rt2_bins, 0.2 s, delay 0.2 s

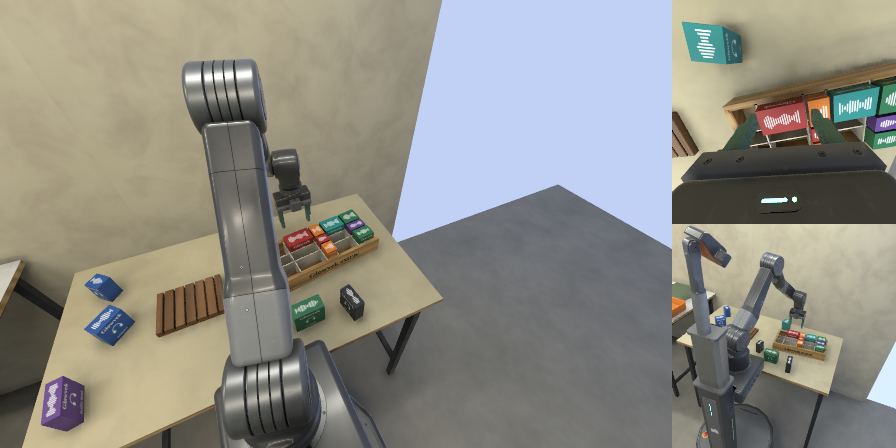R 564 -206 139, 0 -1 -100, -4 -100 1, 77. Base. Camera -94 -37 769, 64 -32 -70, -44 -90 0

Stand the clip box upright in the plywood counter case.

0 157 156 124 127 127 114 76 128 128 128
